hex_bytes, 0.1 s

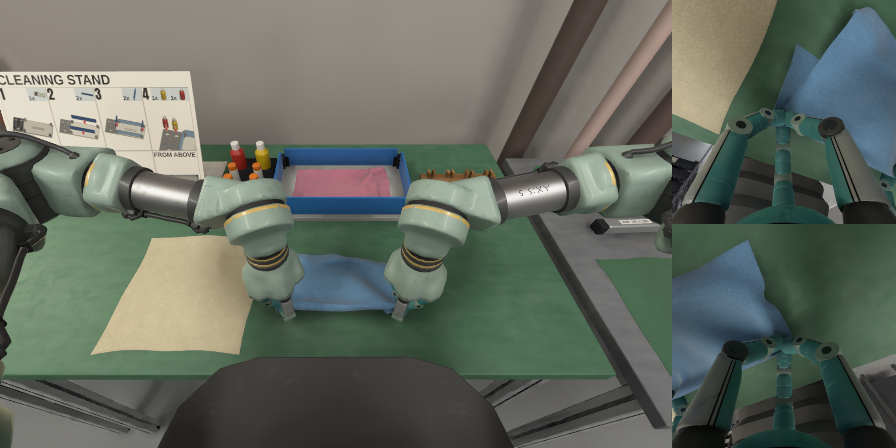R 123 508 258, 0 100 0, 50 0 -87, 0, tips 0 -9 145, 3 2 142, -9 5 145. L -97 507 260, 0 100 0, 51 0 86, 0, tips 0 7 145, 6 -1 144, -9 -7 146. Base. Head 0 48. Camera 532, 0 75 67, 100 0 0

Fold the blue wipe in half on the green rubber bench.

7E3834807800800800FFF8008008008008008008008008007E57C7802800800800FFF800800800800800800800800800800800800800800
